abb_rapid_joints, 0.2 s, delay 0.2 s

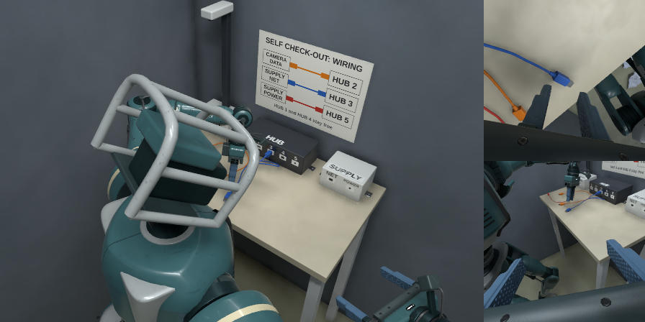R joints 20 61 8 117 -46 87 -50, 338 -226 1126, -3 92 -38, 100 6 5, 110. L joints 92 77 -97 103 -73 94 -4, 359 366 935, -28 -21 -94, -46 -83 32, 36. Torso joints 382. Base. Camera -104 -486 1808, 39 67 -64, 87 -49 3
T_ROB_R: MoveAbsJ [20.2,60.6,8.3,116.7,-46.3,87.5,-49.6], vmax, fine, tool0;
T_ROB_R: g_MoveTo 110.0;
T_ROB_L: MoveAbsJ [92.1,76.8,-97.3,103.4,-72.6,93.7,-4.2], vmax, fine, tool0;
T_ROB_L: g_MoveTo 35.8;
Set_torso [382.4];
Set_base [0.0,0.0,0.0];

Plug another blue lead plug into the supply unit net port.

T_ROB_L: MoveAbsJ [89.8,76.2,-96.3,103.6,-71.8,95.5,-23.6], vmax, fine, tool0;
